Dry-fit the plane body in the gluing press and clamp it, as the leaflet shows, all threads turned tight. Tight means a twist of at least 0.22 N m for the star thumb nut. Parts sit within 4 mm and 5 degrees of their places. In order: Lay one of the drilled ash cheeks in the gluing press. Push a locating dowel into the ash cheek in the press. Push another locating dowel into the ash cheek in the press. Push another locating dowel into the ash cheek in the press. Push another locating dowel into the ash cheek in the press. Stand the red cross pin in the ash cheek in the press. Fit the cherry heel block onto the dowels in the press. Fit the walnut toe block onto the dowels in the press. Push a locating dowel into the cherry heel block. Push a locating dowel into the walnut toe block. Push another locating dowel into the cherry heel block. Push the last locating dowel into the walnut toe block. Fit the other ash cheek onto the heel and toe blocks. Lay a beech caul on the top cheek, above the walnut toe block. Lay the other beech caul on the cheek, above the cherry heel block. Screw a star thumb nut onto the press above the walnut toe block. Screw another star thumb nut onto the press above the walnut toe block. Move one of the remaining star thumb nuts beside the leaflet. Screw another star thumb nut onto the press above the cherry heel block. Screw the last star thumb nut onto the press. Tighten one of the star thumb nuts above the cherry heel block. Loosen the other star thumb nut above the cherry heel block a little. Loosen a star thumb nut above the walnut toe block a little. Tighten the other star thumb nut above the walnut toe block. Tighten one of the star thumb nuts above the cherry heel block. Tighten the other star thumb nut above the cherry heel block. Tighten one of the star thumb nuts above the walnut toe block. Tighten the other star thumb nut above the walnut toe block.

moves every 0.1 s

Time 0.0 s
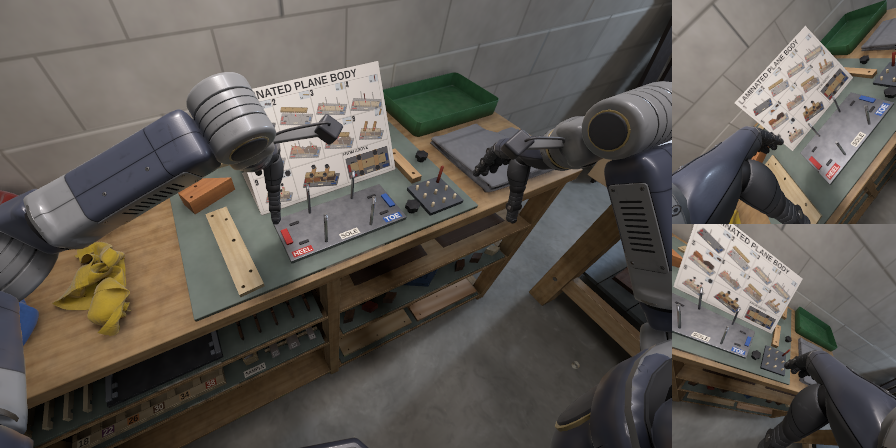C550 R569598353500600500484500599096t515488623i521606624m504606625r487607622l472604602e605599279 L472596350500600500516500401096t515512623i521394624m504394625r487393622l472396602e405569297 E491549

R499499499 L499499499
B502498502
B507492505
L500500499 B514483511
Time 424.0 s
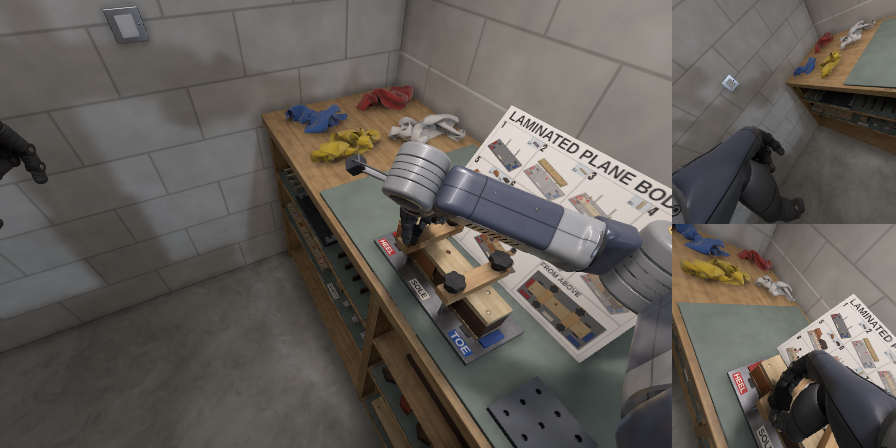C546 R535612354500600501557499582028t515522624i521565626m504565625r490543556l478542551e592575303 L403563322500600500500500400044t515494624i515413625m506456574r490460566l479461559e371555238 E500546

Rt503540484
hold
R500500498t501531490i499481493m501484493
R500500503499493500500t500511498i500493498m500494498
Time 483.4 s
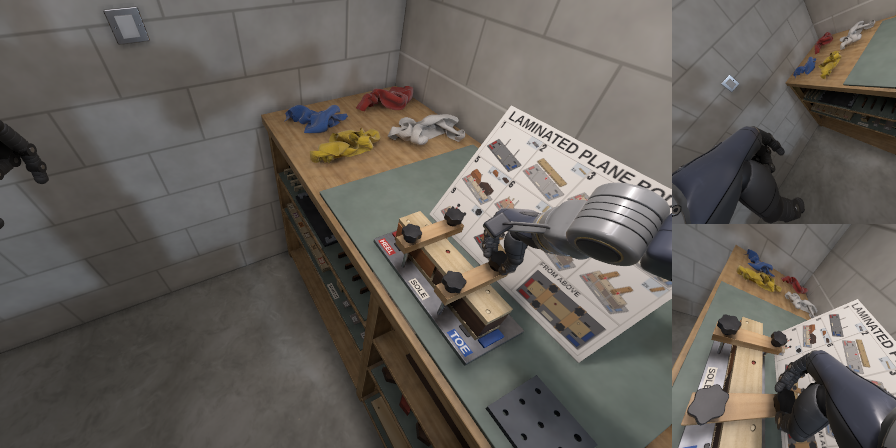C546 R569612337498600501505499600027t506523623i523559624m507571626r490543556l478542551e623547255 L403563322500600500500500400044t515494624i515413625m506456574r490460566l479461559e371555239 E500546

Rt503494500i500510501m500506500r500499502l500499501
Rt505489501i501521501m499512500r500498504l500499504
Rt506493501m499507499r500496505l501498504
Rt505497501i501509500m500502499r500498506l500500504
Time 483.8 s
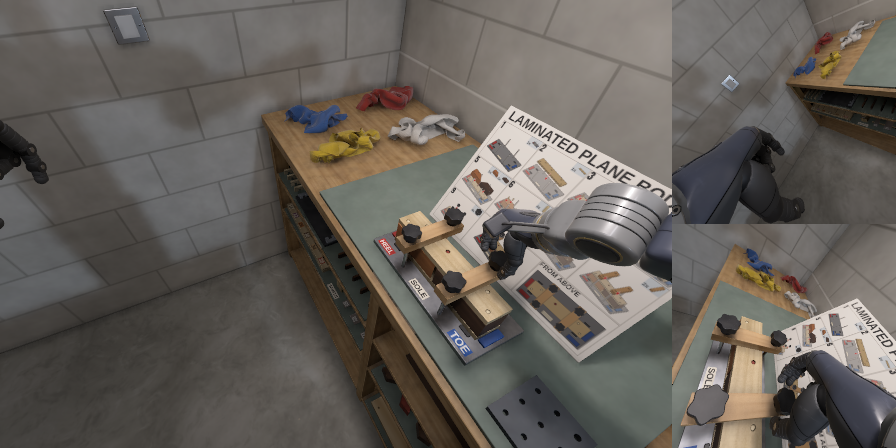C546 R569612337498600501505499600048t510515624i523575625m506580626r490542559l478540553e623547255 L403563322500600500500500400044t515494624i515413625m506456574r490460566l479461559e371555239 E500546

Rr500500504l500500502
Rr500501503l500500502
Rt501501500r500500502l500500502
Rr500500502
Rl500500502
Rl501499502
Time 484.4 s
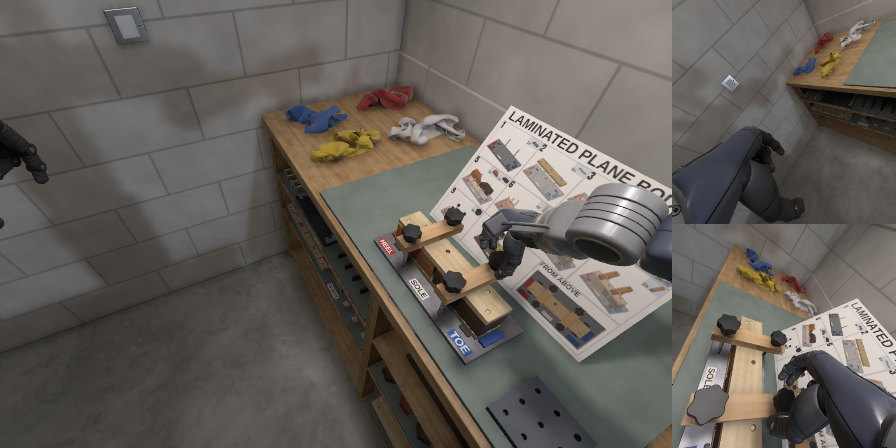C546 R569612337498600501505499600050t515514624i524579625m507580625r490540565l478540558e623547255 L403563322500600500500500400044t515494624i515413625m506456574r490460566l479461559e371555239 E500546

R501496499500502500500
R503487499500504500500r500500501
R502483501500500500500
R499485505500494500500e501504500
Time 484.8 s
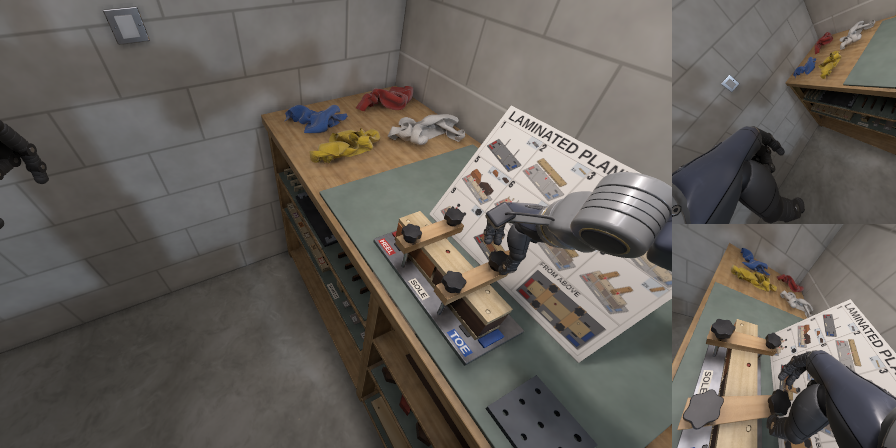C546 R569608338499600501507499600050t515514624i524579625m507580625r490540566l479539560e623544254 L403563322500600500500500400044t515494624i515413625m506456574r490460566l479461559e371555239 E500546

R496489510500488500500e502513504
R493492515500482500500e500513510
R490493519500476499500
R489492523500471499500
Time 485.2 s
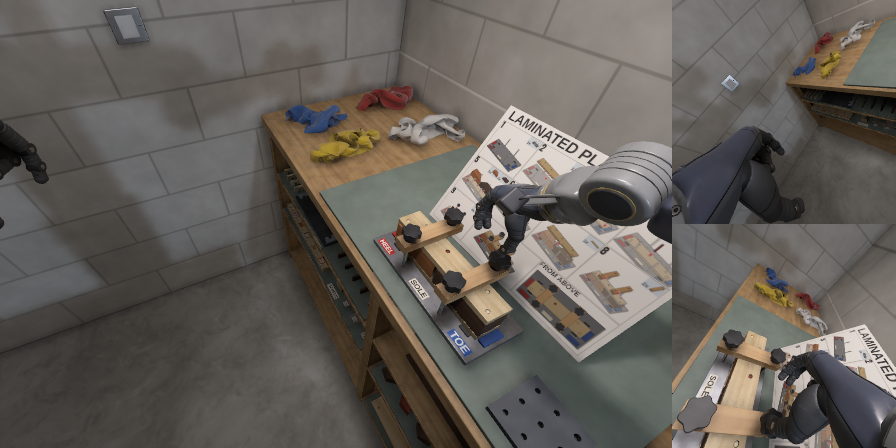C546 R567604343499600500487500599050t515514624i524579625m507580625r490540566l479539560e623549258 L403563322500600500500500400044t515494624i515413625m506456574r490460566l479461559e371555239 E500546

R488494526500468500500
R489497527500467500500
R490502526500467499500
R492506526501468499500e485520536
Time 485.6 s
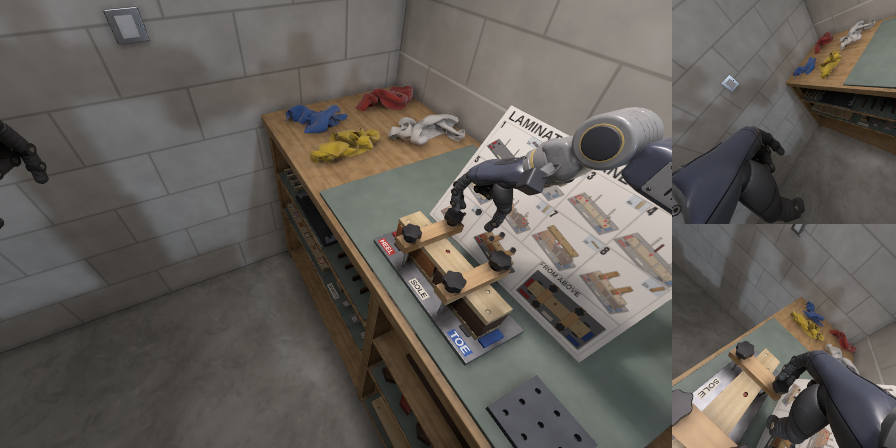C546 R561603356500600499438501578050t515514624i524579625m507580625r490540566l479539560e620559272 L403563322500600500500500400044t515494624i515413625m506456574r490460566l479461559e371555239 E500546

R493508524501471500500e482516535
R495507519501476500500
R497507514501482500500
R499508508501488499500
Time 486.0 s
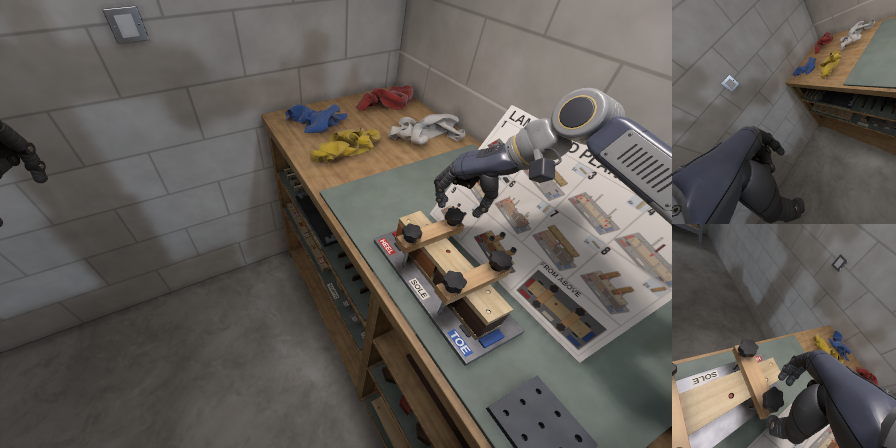C546 R559606365500600499414500551050t515514624i524579625m507580625r490540566l479539560e613565284 L403562322500600500500500400044t515494624i515413625m506456574r490460566l479461559e371555239 E500546

R499507504501494499500
R500503501500498500500
hold
hold
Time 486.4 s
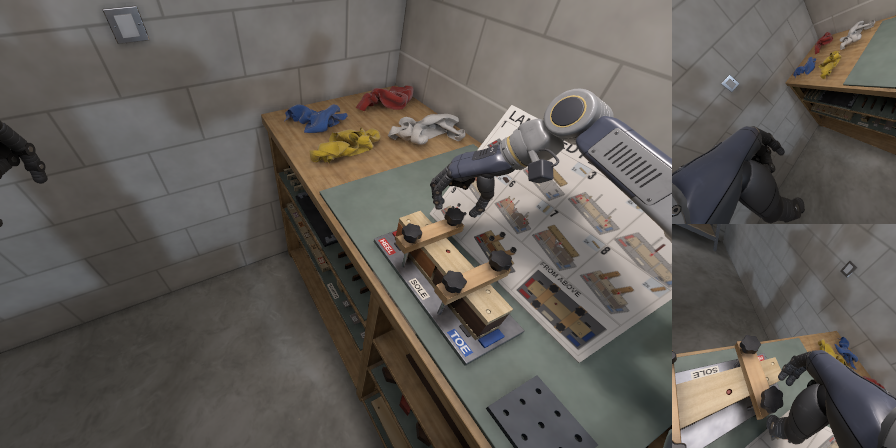C546 R558608366500600499411500545050t515514624i524579625m507580625r490540566l479539560e611566286 L403562322500600500500500400044t515494624i515413625m506456574r490460566l479461559e371555239 E500546

R497504497501500500500
R493509496
R494511497
R496509498
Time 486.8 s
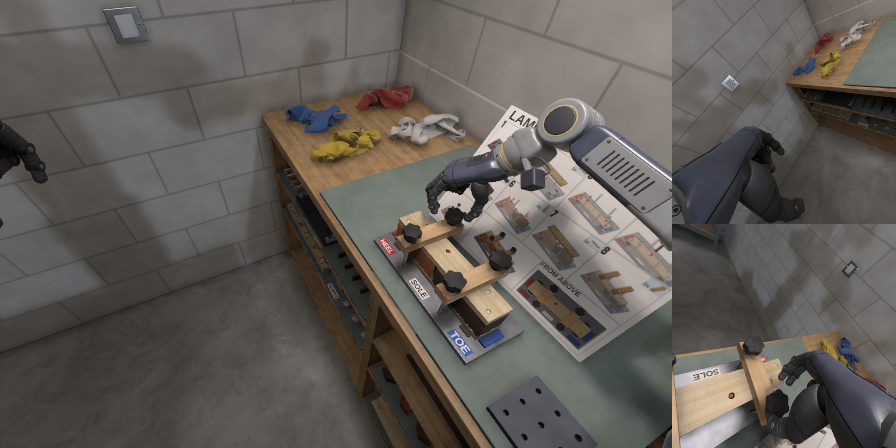C546 R556611366500600500411500545050t515514624i524579625m507580625r490540566l479539560e611568286 L403562322500600500500500400044t515494624i515413625m506456574r490460566l479461559e371555239 E500546

R495506497
R492502495501500500500e501497499
R488500494e500495501
R484499496t501503500e497500504
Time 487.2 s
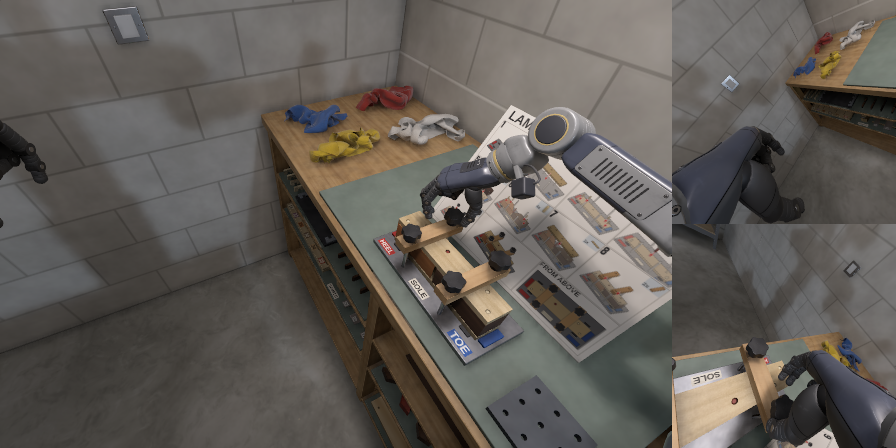C546 R553613364500600501411500546054t514510624i524579625m507580625r490540566l479539560e611568286 L403563322500600500500500400044t515494624i515413625m506456574r490460566l479461559e371555239 E500546

R480500503500500500500t502505500e491500512
R479499512t501507500
R487499520t499509500
R500499524t495509500
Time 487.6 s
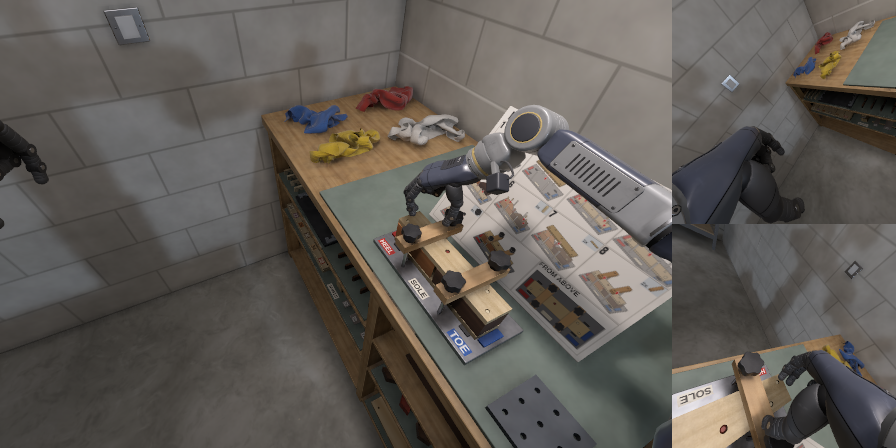C546 R546613369500600500411500546050t521514625i524579625m507580625r490540566l479539560e607568292 L403563322500600500500500400044t515494624i515413625m506456574r490460566l479461559e371555240 E500546

R514500520t492505500
R524501512t492500500
R527501498t494496500
R524500486t496492500e513500486
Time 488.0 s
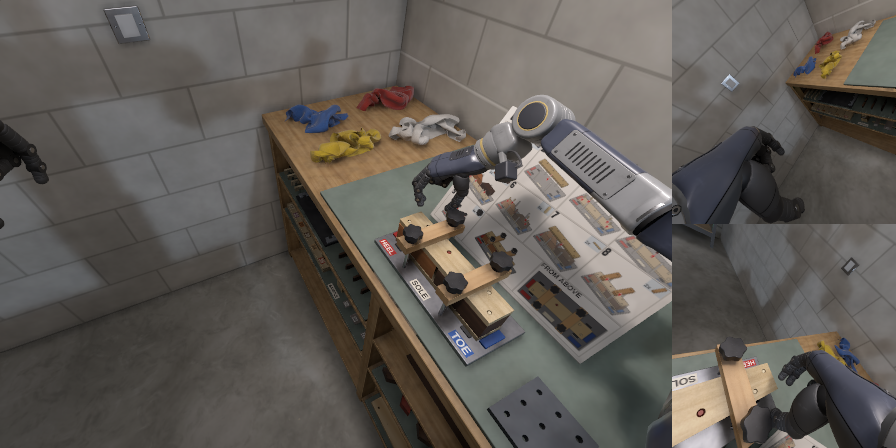C546 R553613373500600501411500546041t512524624i524579625m507580625r490540566l479539560e606569292 L403563322500600500500500400044t515494624i515413625m506456574r490460566l479461559e371555238 E500546

R513500477t500490500e515499483
R500499473t503490500
R486499478t506493500
R476500487t510498501
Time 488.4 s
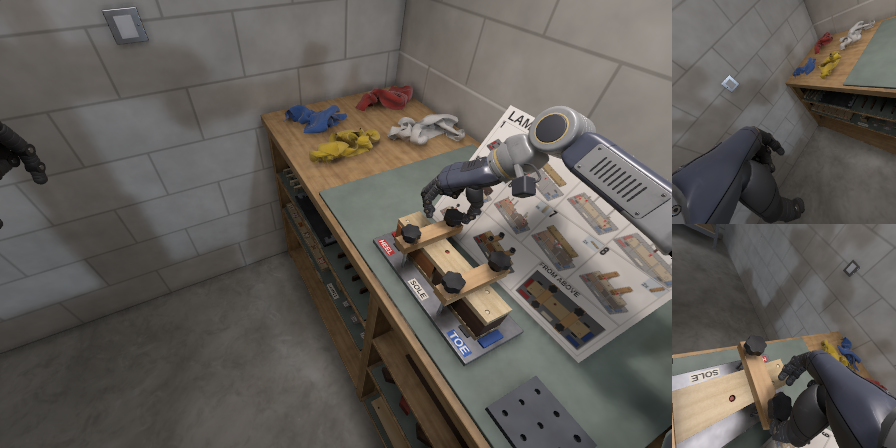C546 R555614365500600501411500546053t509511624i524579625m507579625r490540566l479539560e610569286 L402563322500600500500500400044t515494624i515413625m506456574r490460566l479461559e370555239 E500546

R476499502t507503501
R477499514t507509501
R490499523t502509500e484496519
R502499525t496515500
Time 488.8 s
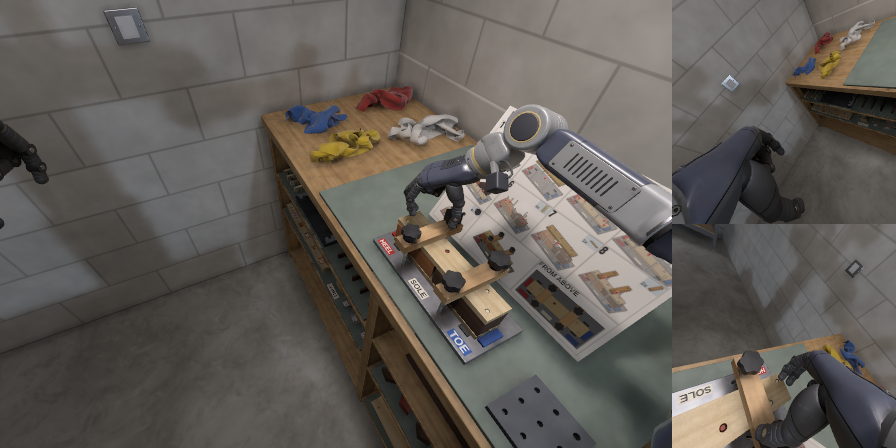C546 R547614369501600499411501546066t528499624i524579625m507579625r490540566l479539560e606568292 L403563322500600501500501400044t515494624i515413625m506456574r490460566l479461559e371555240 E500546

R513499522t492521501
R520499516t484524501
R524499506t477525501
R524499497t471523501
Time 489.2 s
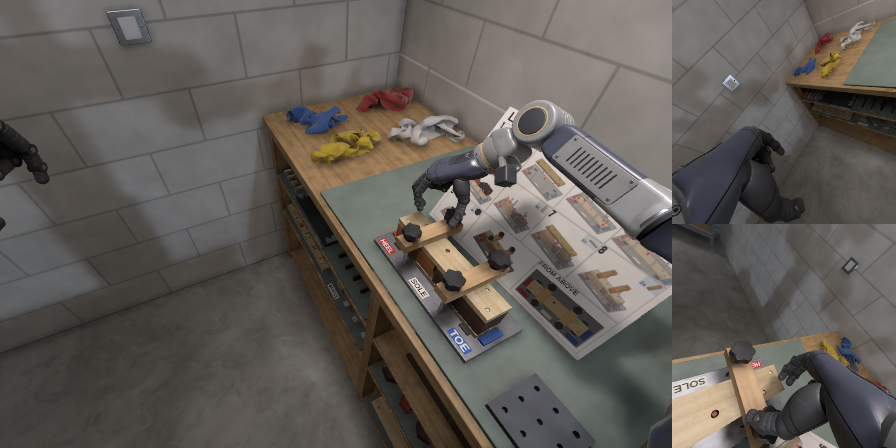C546 R552614372500600500412500547054t543511622i524579625m507579625r490540566l479539560e607570293 L403563323500600501500501400044t515494624i515413625m506456574r490460566l479461559e372555241 E500546

R518499492t468518500e511499487
R511499492t468511499e508496491
R508500497t470506499
Rt474501499
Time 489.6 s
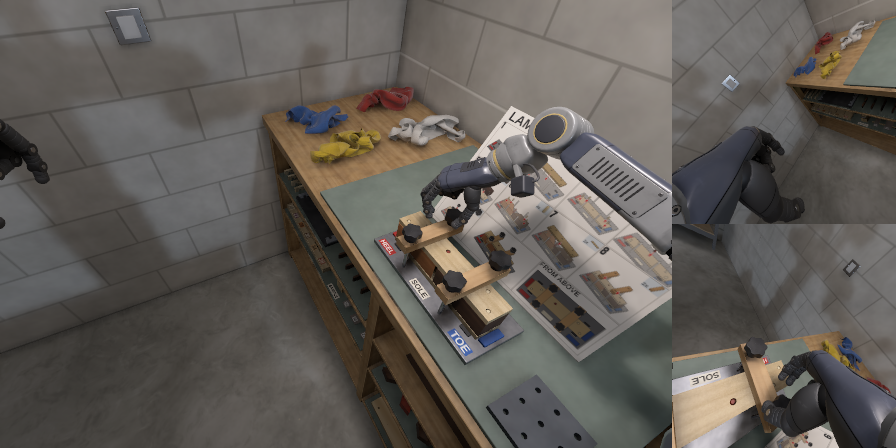C546 R555614366500600500411500546038t528526623i524579625m507579625r490540566l479539560e611569287 L403563323500600501500501400044t515494624i515413625m506456574r490460566l479461559e371555240 E500546

Rt473498498
R507499507t471497497
Rt473501496
Rt486505497
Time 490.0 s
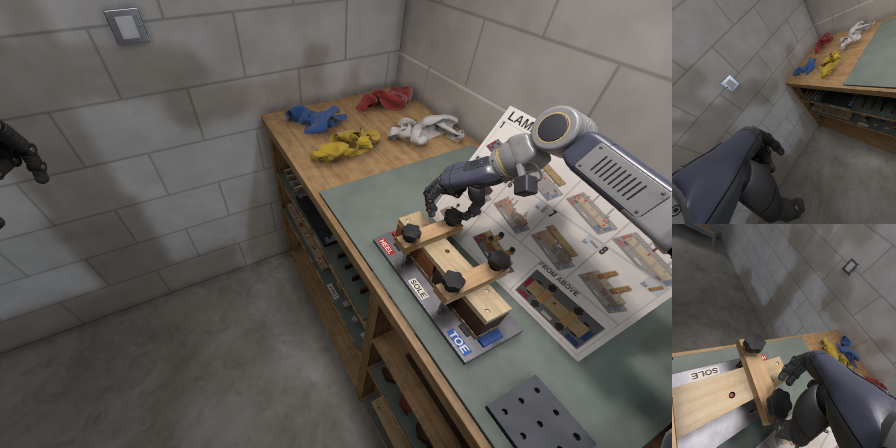C546 R556614367500600500411500546048t504517622i524579625m507579625r490540566l479539560e610569287 L403563323500600500500500400044t515494624i515413625m506456574r490460566l479461559e371555240 E500546

Rt496503499
Rt511497503
R502498496500498500500t517503504i500495500m500495500
R504498496500495500500t517503503
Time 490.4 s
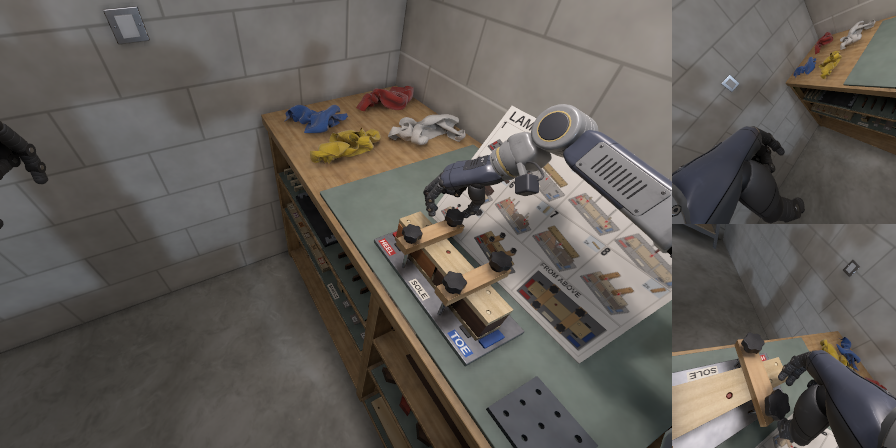C546 R556613367500600501411500545046t503517623i524578625m507578625r490540566l479539560e611569287 L403563322500600500500500400044t515494624i515413625m506456574r490460566l479461559e371555239 E500546

R504498496500492500500t512500501i500495500m500495500
R504497496500491500500i500495500m500495500
R503497496500491500500t504499500i500495500m500495500
R502498497500492500500i500496500m500495500
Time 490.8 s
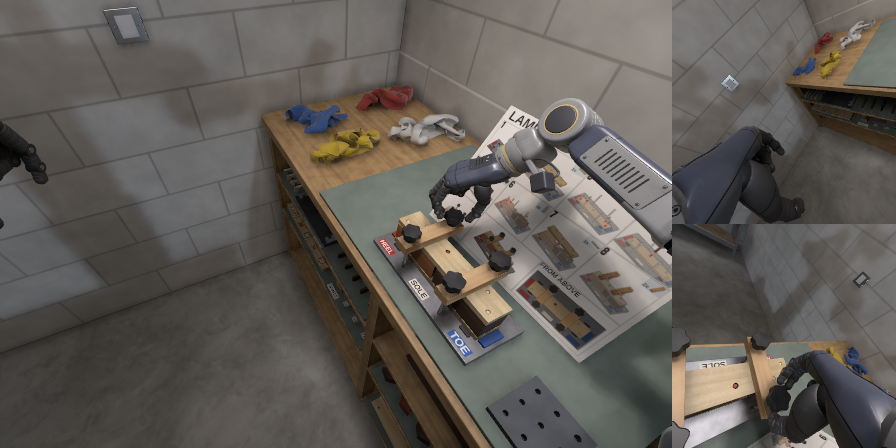C546 R558612365500600501406500533038t514518624i524571625m507571625r490540566l479539560e610569288 L403563322500600500500500400044t515494624i515413625m506456574r490460566l479461559e371555239 E500546

R501500499500494500500i500496500m500495500
Ri500496500m500495500
R501500499500506500500i500496500m500495500
R501499499500519500500t500501500i499500500m500499500e510496488
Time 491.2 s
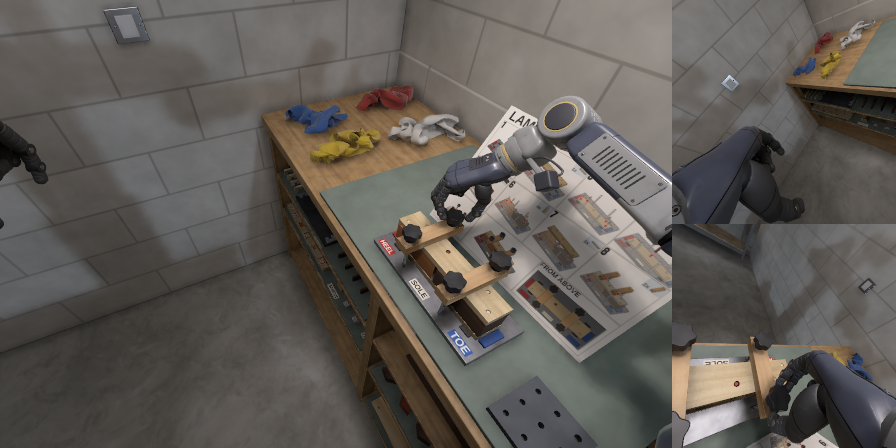C546 R558612365500600501405500531034t515517624i524567625m507566626r490540566l479539560e609570288 L403563322500600500500500400044t515494624i515413625m506456574r490460566l479461559e371555239 E500546

R501500498500527500500t501512499i499496499m500496498r500500498l500500499
R502499498500530500500t502528493i498488496m499489494r500500497l500500497
R502499499500530500500t504540485i497480493m499481491e510489486
R501499500501529500500t504539484i497479492m499479490r500500497l501500497
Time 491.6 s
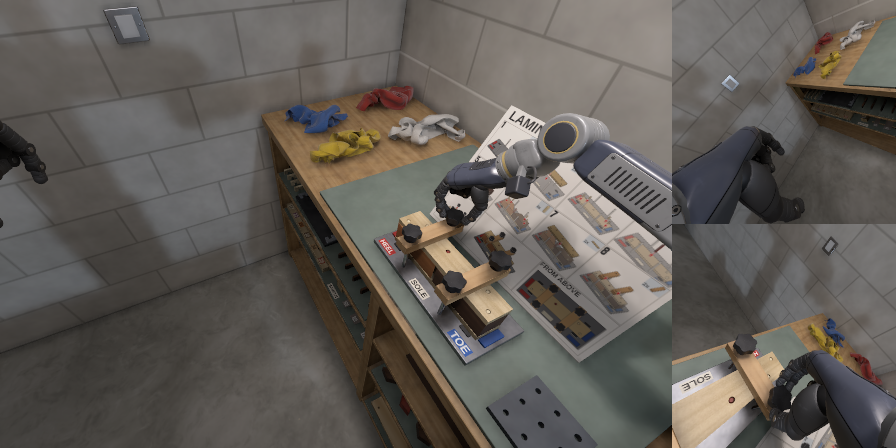C546 R558613365500600500427500568027t515524624i524566625m506566625r491540564l479539557e615566281 L403563322500600500500500400044t515494624i515413625m506456574r490460566l479461559e371555239 E500546

R501499500501522501500t504540483i497477491m499476489r499500497e505485493
Rl501501498
R501499499500503500500t504537485i496479493m496478490r500500497l500500498
Rt505539484m494477489l500500498
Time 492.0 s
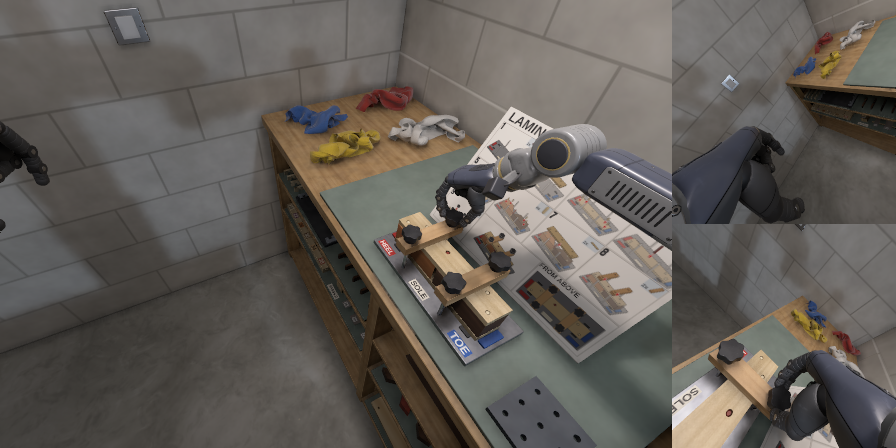C546 R558613365500600500442500581027t514524624i525564625m510566625r490540560l479540555e616563279 L403563322500600500500500400044t515494624i515413625m506456574r490460566l479461559e371556239 E500546

Rt507541482i495479492m495476488r500501497l500500498
Rl500501498
R501499499500505500500r500501498
R502499499500514500500
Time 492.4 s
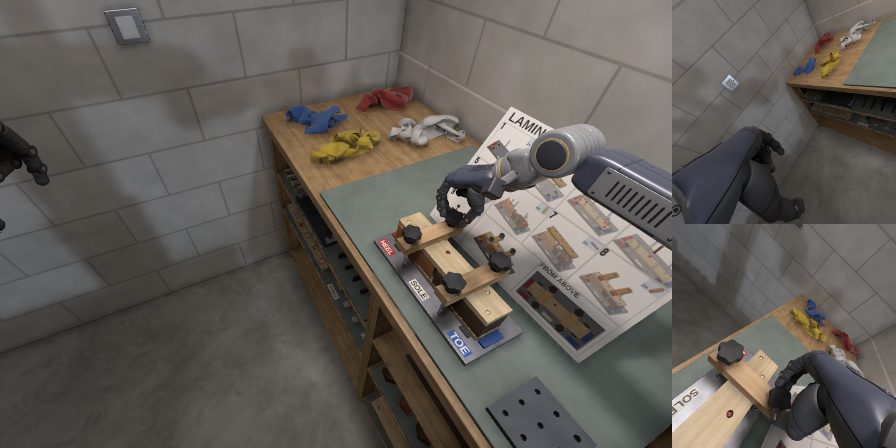C546 R558613365500600500444500583026t514524624i524564625m508566625r490541557l479540552e616562279 L403563322500600500500500400044t515494624i515413625m506456574r490460566l479461559e371556239 E500546

R502499499500520500500t506538484i496480492m497478489r500501499l500501499
R501499499500523500500t505531489i497483494m497481492r499501499e498481502
R501499499500524500500t505535487i497481493m497479491l500501499
R501499499500523500500t506539484i496479492m498478490r500501499
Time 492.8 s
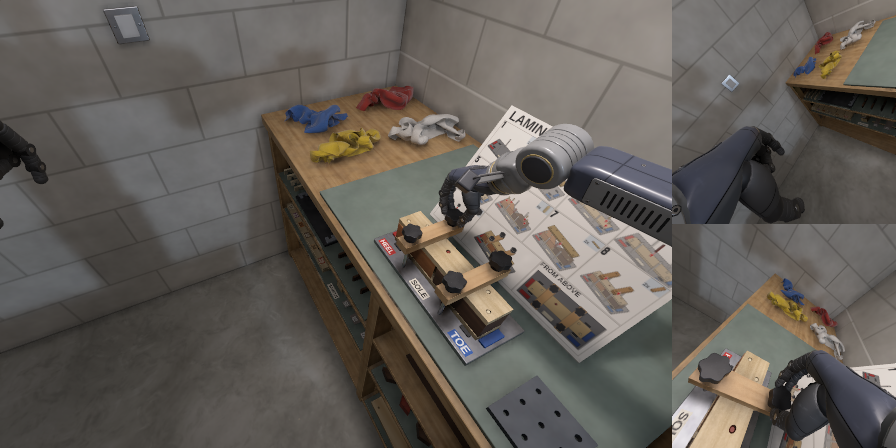C546 R558612365500600500474500596026t513524624i525564625m506566626r490542556l478542551e616554279 L403563322500600500500500400044t515494624i515413625m506456574r490460566l479461559e371555239 E500546

R502499499501518500500t509541482i496479491m499476488r500501499
R503499499500510500500
Ri496480492m496475488
R502499499500501500500t513541482i494481492m493475487
